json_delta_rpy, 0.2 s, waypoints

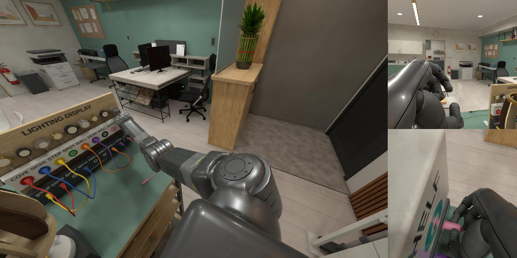R 688 -402 56, 47 35 -81, -6 -90 -43, 0, tips 13 36 105, 18 57 109, 7 45 62, -10 43 56, -22 42 51. L 289 415 473, 50 -71 -49, -78 -13 -61, 10, tips 17 -29 107, 18 -64 108, 6 -43 74, -10 -40 66, -21 -39 60. Base. Head -61 38. Camera 34 -76 618, 38 -69 -61, -87 -49 0

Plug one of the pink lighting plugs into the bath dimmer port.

{"right": {"position": {"x": -1.7, "y": -1.0, "z": 2.0}, "rotation": {"roll": 0.0, "pitch": -0.7, "yaw": 0.3}, "thumb": {"thumb_x": 8.0, "thumb_y": 22.4, "thumb_z": -15.4}, "index": {"index_x": 6.2, "index_y": -24.8, "index_z": -20.2}, "middle": {"middle_x": 0.0, "middle_y": -0.1, "middle_z": -0.8}, "ring": {"ring_x": -0.1, "ring_y": -0.1, "ring_z": -0.2}, "little": {"little_x": 0.4, "little_y": 0.0, "little_z": 0.1}}, "left": {"position": {"x": 1.7, "y": 1.0, "z": 0.0}, "rotation": {"roll": -0.1, "pitch": -0.1, "yaw": 0.4}, "grip": 0.11, "thumb": {"thumb_x": 0.0, "thumb_y": -0.1, "thumb_z": 0.0}, "index": {"index_x": -0.5, "index_y": -0.1, "index_z": -0.1}, "middle": {"middle_x": -0.1, "middle_y": -0.6, "middle_z": 0.0}, "ring": {"ring_x": 0.0, "ring_y": 0.0, "ring_z": -0.1}, "little": {"little_x": 0.3, "little_y": 0.1, "little_z": 0.1}}, "base": {"forward": -0.3, "left": -0.1, "turn_left": 0.0}}
